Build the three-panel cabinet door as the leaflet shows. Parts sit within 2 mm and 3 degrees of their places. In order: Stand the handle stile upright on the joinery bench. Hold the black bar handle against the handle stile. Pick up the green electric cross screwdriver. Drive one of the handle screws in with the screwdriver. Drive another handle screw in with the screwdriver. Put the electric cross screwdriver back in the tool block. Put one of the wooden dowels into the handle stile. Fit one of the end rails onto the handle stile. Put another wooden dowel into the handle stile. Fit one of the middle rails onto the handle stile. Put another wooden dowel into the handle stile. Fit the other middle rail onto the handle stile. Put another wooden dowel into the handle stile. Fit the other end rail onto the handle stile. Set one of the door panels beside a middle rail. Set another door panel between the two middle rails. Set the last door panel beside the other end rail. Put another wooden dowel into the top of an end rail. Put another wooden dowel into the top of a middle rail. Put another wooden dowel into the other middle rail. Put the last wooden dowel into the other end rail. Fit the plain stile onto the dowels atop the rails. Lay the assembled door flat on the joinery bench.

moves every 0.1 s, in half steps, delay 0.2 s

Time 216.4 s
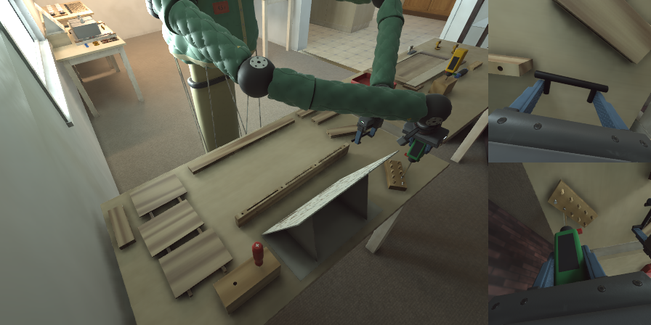C544 R645653410535590527440500580042e503582421 L625685465500600500586500552086e649563569

R496484501
R496486501
hold
hold
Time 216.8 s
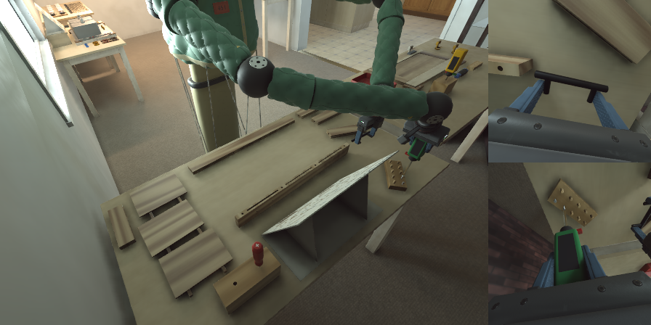C544 R645651411535590527440500580042e503582420 L625685465500600500586500552086e649563569

hold
hold
hold
hold
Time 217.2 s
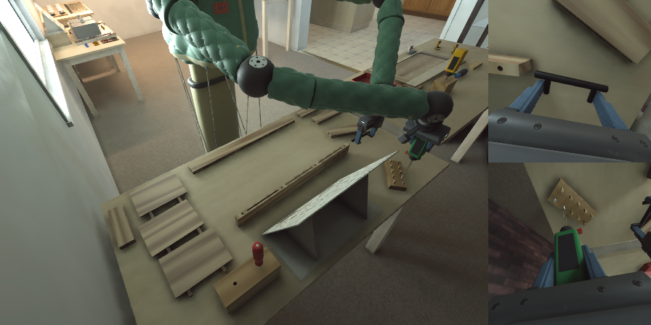C544 R645650411535590527440500580042e503582420 L625685465500600500586500552086e649563569

hold
hold
R496500501
R496502501
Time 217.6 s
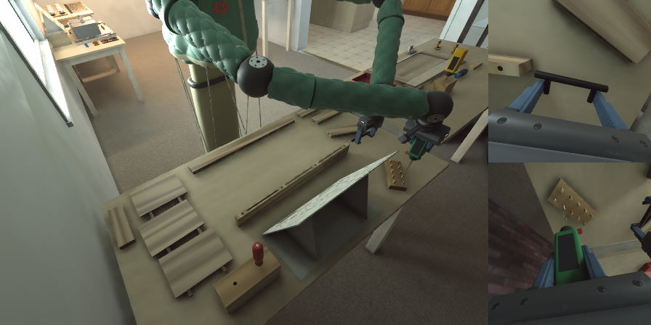C544 R645650411535590527440500580042e503582420 L625685465500600500586500552086e649563569

R496506501
R496506500
R496508500
R496506500
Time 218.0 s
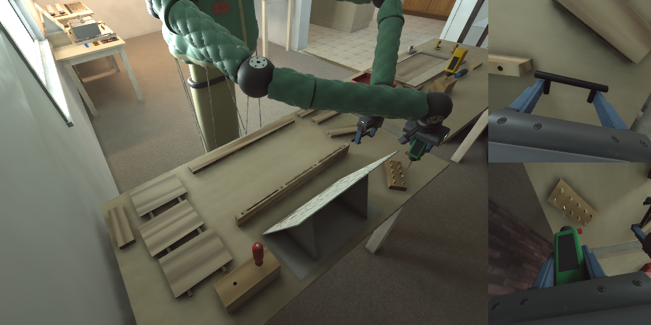C544 R645651411535590527440500580042e503582420 L625685465500600500586500552086e649563569

R496506501
hold
hold
R496494501
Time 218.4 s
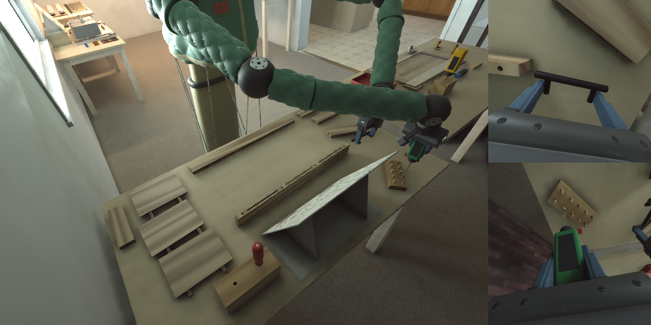C544 R645653411535590527440500580042e503583421 L625685465500600500586500552086e649563569

R496486501
R496472501
R493458505497498499500
R483444513492496496500e487470475
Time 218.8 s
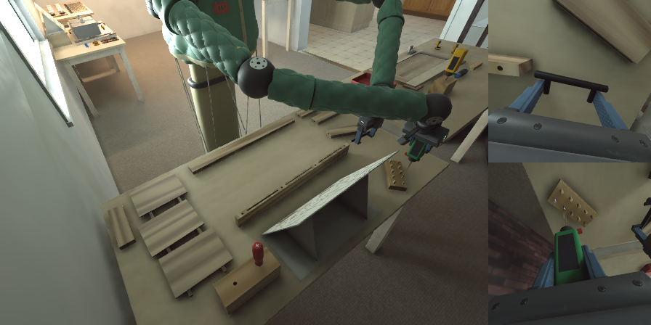C544 R645652411535590527440500580042e503583421 L625685465500600500586500552086e649563569

R473436525487490494500e469464462
R456436537480486492500e450464452
R441438549475482490500e442464447
R424450554471480491500e433462446
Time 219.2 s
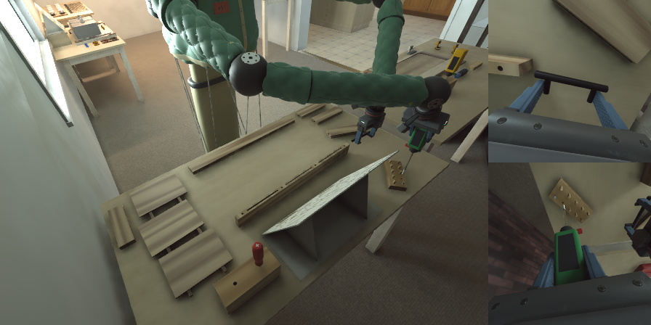C544 R641641414536591522436507577042e497577414 L625685465500600500586500552086e649563569

R412462556469478492500e427462448
R407480554469478492500e430470455 L495496498499502498500
R402488553469476492500e434470460 L492494496500504500500
R398500548468476495500 L486488492500508500500
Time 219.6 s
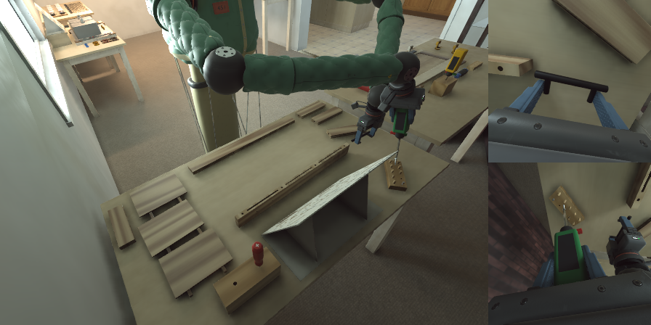C544 R626631425540591508428527564042e482569402 L625685465500600500586500552086e649563569

R398508542468478495500 L485484488500512500500
R393518540467478497500 L483480487500514500500
R392520536467478497500 L480480486500514500500
R393522533468480499500 L478480487500514500500
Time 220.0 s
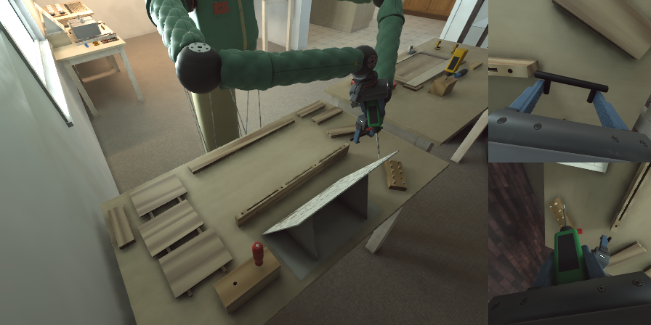C544 R606632434544589493421542543042e467563394 L622683463500600500589500546086e649563568

R395526528468480499500e451488484 L478482487500514500500e497488475
R393532527466480500500 L480480486500514500500e497488474
R395532522467480502500 L480480486500514500500
R392534519467480502500 L480480486500514500500
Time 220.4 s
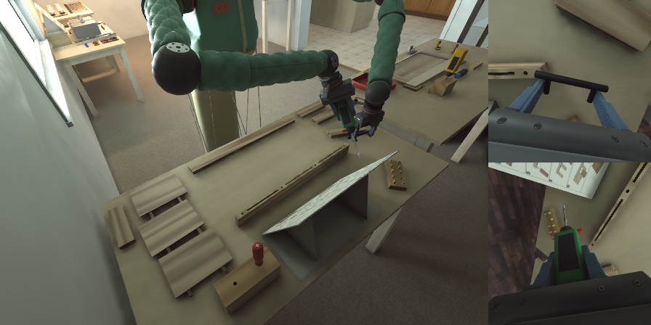C544 R585637440547586479416551520042e455560390 L619679460500600500593500537086e649560565

R395534515465480502500 L480480486500514500500
R392538512465482504500 L480480486500514500500
R393538512465484504500e464506494 L478480487500514500500
R396538507466484506500e466504495 L479480489500514500500
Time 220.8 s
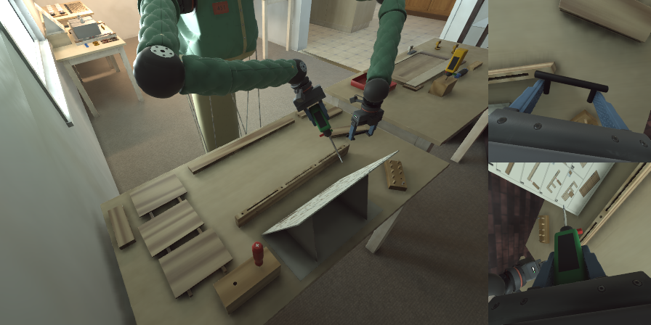C544 R563644444550579466415552495042e445561387 L615675457500600500596500527086e649558562

R393540505464484507500e464508494 L478478487500514500500
R396538500464484507500e464510496 L480480486500514500500
R393542499465484509500e461520499 L480482486502514499500
R396540496465486509500e430554502 L480482486502514499500
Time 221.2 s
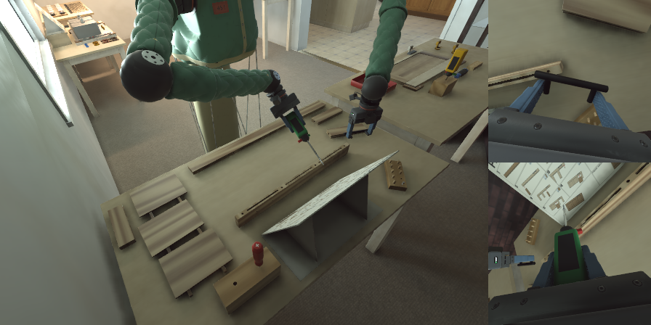C544 R542652445552571453415544473042e437562386 L611670455500600500598500517086e648557560

R395542494465486509500e395586511 L480482486500514500500
R394544490465488509500e369600521 L480480486500514500500
R395544488466488511500e361596532 L480478486500514500500
R398548484466488511500e357586540 L478482487500514500500
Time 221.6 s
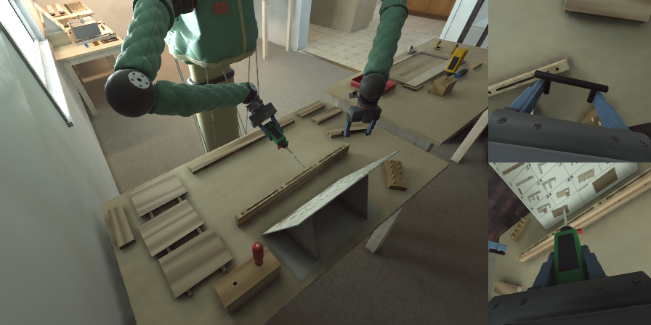C544 R521660444554561442416530454042e423573387 L607667451500600501600500507086e648555556

R399550480464490511500e361572545 L480482486500514500500
R404552476467492510500e370552546 L480482486500514500500
R409556472473494508500e385530540 L480482486500514500500
R420560468482494504500e414510532 L480482486500514500500
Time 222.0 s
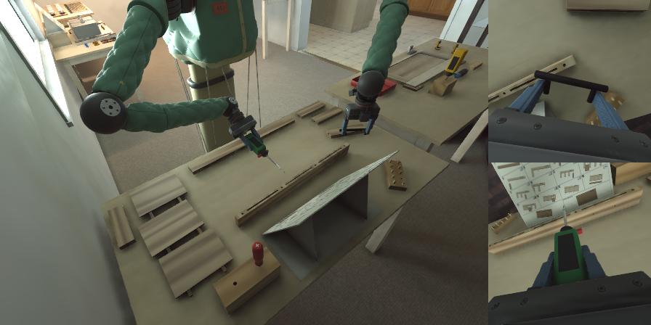C544 R500670440554550432419510443042e394590394 L603663448500600501600500497086e647553553

R434564467491498503500e421512534 L480482486500514500500
R460558468496500501500e448514526 L481482488500514500500
R481550473498500501500 L481482488500514500500
R499532481 L479478484500516500500
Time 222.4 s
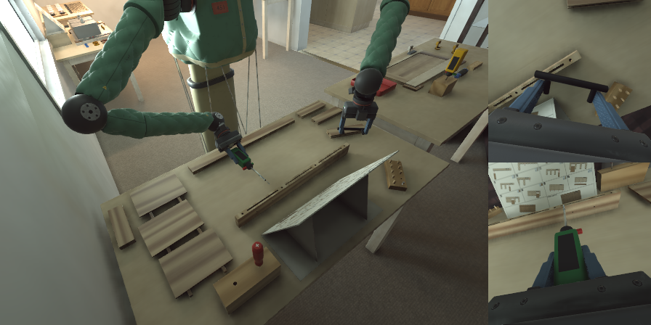C544 R485682433554544429420500440042e374595402 L599659445500600501599500487086e646551549

R505520490 L477478483501518502500
R505508496 L483486489
hold
L499500503
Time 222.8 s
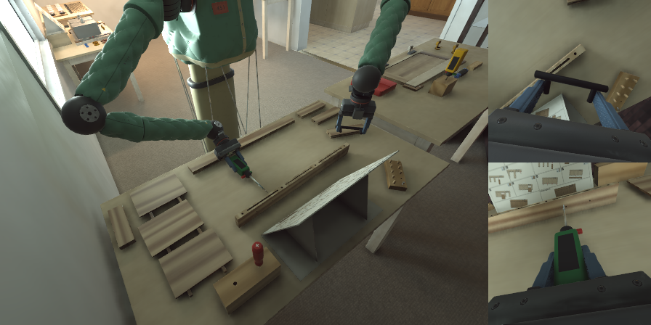C544 R484689429554544429420500439042e371597404 L595655442499600501597501476086e645549546

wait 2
R499500503
R501502504
L501500504
hold
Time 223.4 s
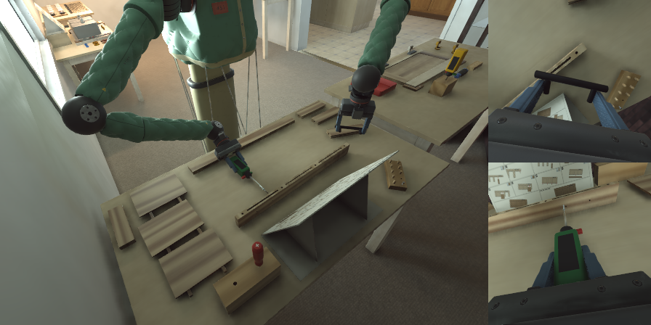C544 R484689429554544429420500440042e371597404 L595654441499600501597501476086e645549545

hold
L499500503
hold
L489492493498508501500
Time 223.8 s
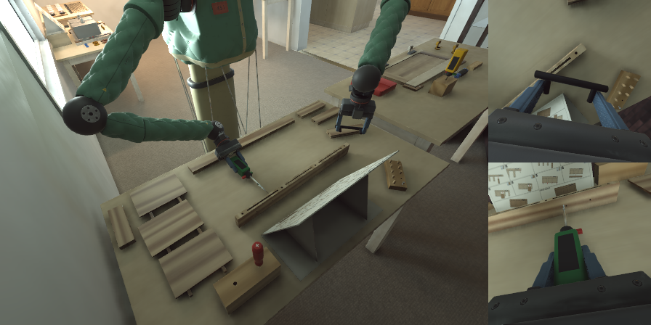C544 R485689429554544429420500440042e372597404 L595654441499600501597501476086e645549545

L471476479498522501500e488488468
L453460466500532500500e481480449
L444452457500538500500e479474444
L442456458500540500500
L443454455500540500500
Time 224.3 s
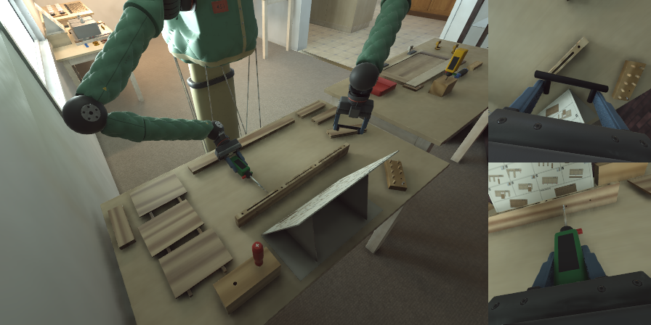C544 R485689429554544428420500440042e372597404 L591651439499600501594501466086e643547540

L440454454500540500500
L441462456500540500500e469482439
L440464454499540503500
L440464452499540503500
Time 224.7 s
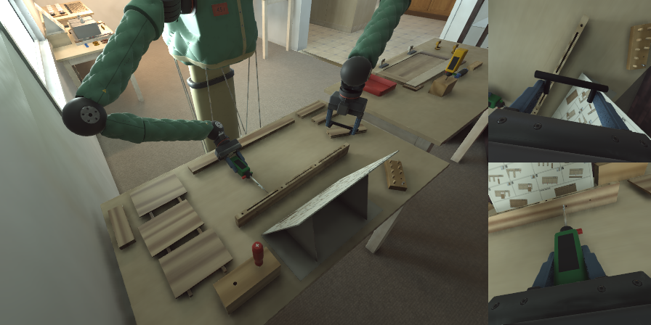C544 R485689429554544429420500440042e371598404 L578641428499600501578501438086e638543529

L440470452500540500500
L440470452498540501500e460492438
L436474449498540501500e454490434
L439480450498538501500e452498434
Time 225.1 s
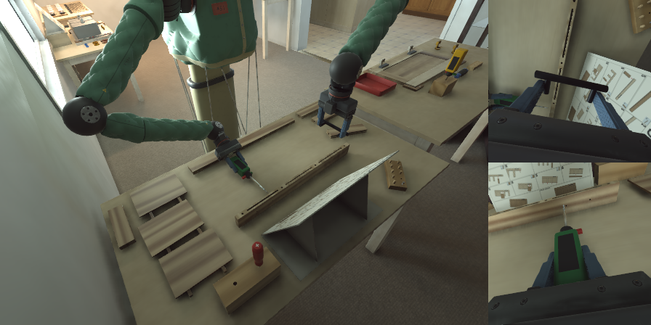C544 R485689429554544429420500440042e372598404 L565634418499600502558502418086e631540517

L436488447500540500500e450510435
L438492446498540501500e449510438
L436504447498540501500e444516435
L436516449498540501500e443524438
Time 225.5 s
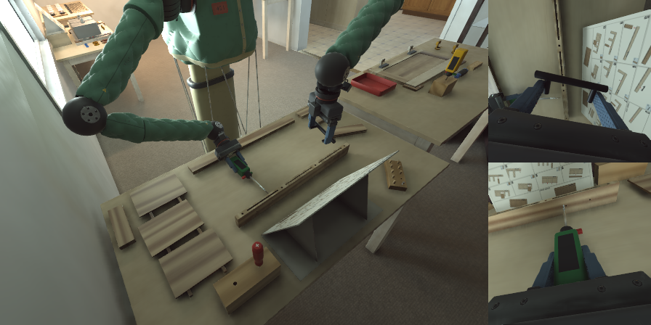C544 R485689429554544429420500440042e372597404 L552629406499600502532502405086e622539505

L443524451498540501500e442524441
L447536454498540501500e441530443
L449544455498540501500
L451554460498540501500
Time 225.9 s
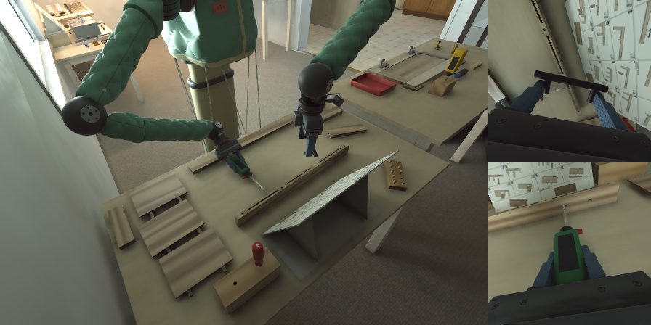C544 R485689429554544429420500440042e372597404 L539632395499600502503502400086e611543492

L458564467498540501500
L463568469498540501500
L467572474500540500500e447552466
L468574478500538500500e448548470
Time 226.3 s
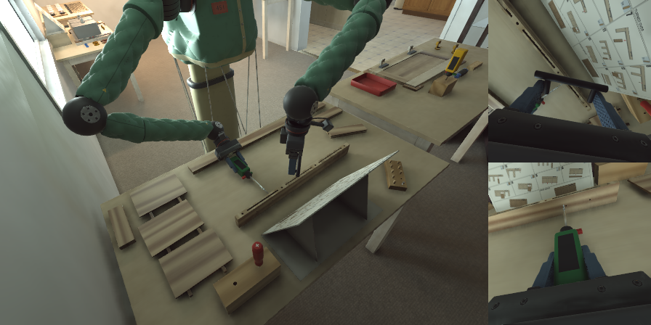C544 R485689429554544429420500440042e372597404 L529643386498600502474501403086e600551483

L467576480499540503500e450552474
L470576481499540503500e452552479
L473570484498538501500
L474564488498532501500
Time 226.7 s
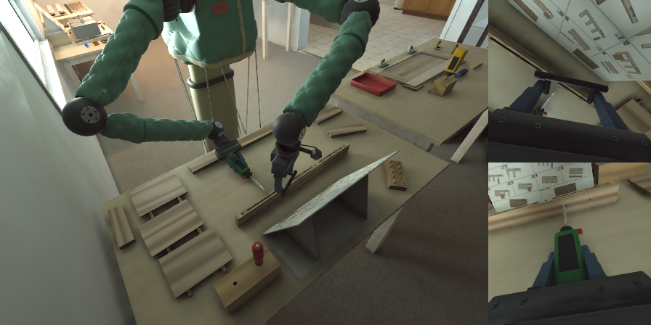C544 R485689429554544429420500440042e372598404 L522658380498600503448501415086e590561477

L479550489498526501500
L482538492498520501500
L485530495498516501500
L483530495498514501500
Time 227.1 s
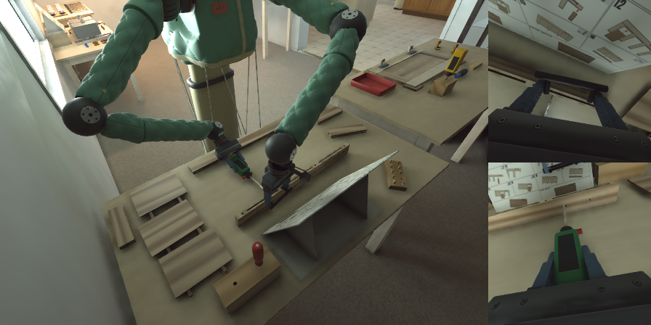C544 R485689429554544429420500440042e372598404 L517672376498600503429501429086e582570474

L483534495500512500500e466522489
L485538499499510498500
L489544504
L490546508
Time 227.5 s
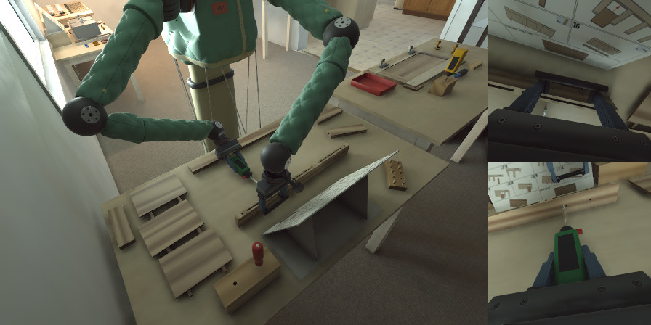C544 R485689429554544429420500440042e372598404 L514678375498600503422500437086e577575472

L495540508
L497530510
L498516507
L500506504
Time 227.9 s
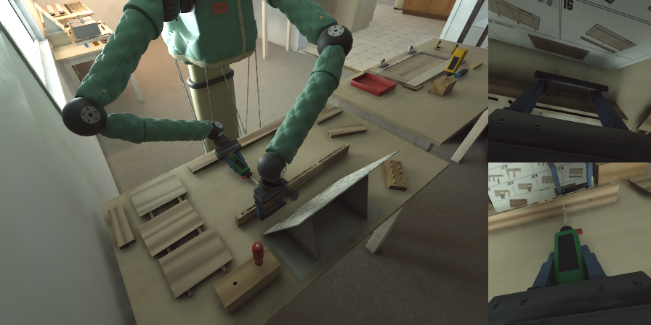C544 R485689429554544429420500440042e372598404 L511688375499600503421500439086e573581472

L499502503500502500500
hold
hold
hold
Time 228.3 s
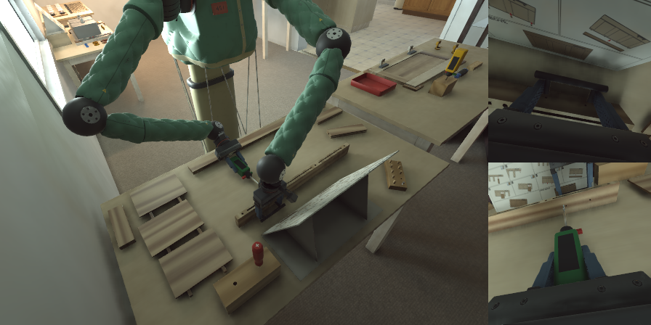C544 R485689429554544429420500440042e372598404 L511690376499600502421500439086e572582472

L500500504
L496504508
L494506513
L493508515e496504500
L492508514e493504498
L492506514e496504500
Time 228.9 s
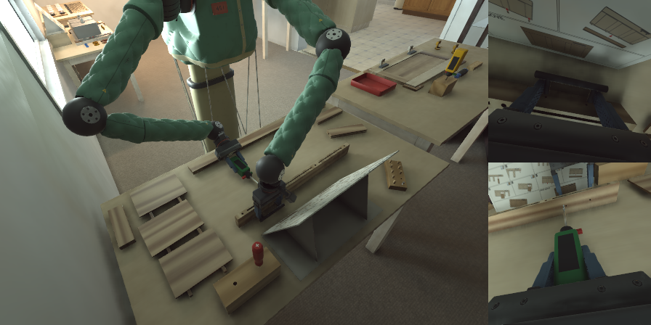C544 R485689429554544429420500440042e372598404 L510691377499600503420500440086e572583472

L493504511e496506501
L498500507499498503500e497506499
hold
L501500504500500500500
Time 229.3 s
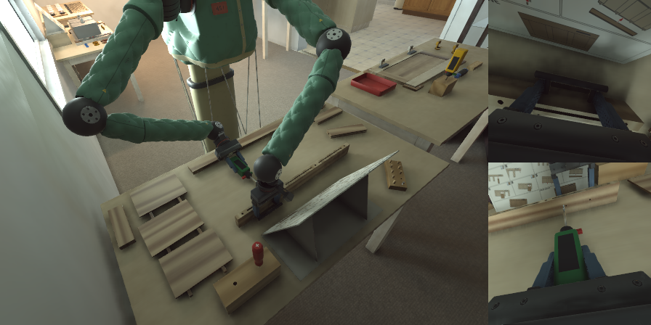C544 R485689429554544429420500440042e372598404 L509692379499600503420500440086e573583473

hold
hold
R501502502 L499498503
R500504500
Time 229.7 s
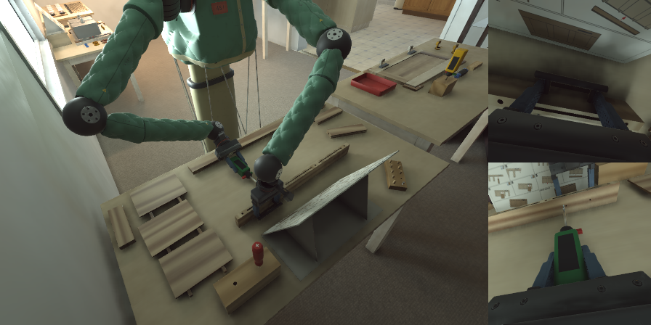C544 R485689429554544429420500440042e372598404 L509692379498600503420500440086e573583473

R499506496 L501498502
R498508494 L501498502
R498508494
R500504496
